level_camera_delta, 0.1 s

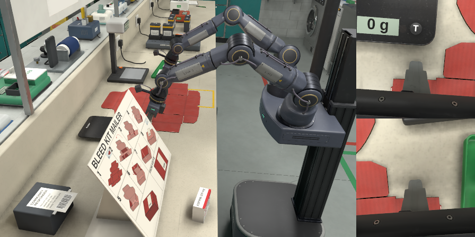R -69 729 1644, -34 94 4, 11 0 99, 0. L -114 729 1217, -34 94 4, 10 0 99, 0. Base. Camera 744, 1 50 87, 100 -3 0

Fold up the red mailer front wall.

R514501498500500500500 L513500499500500500501
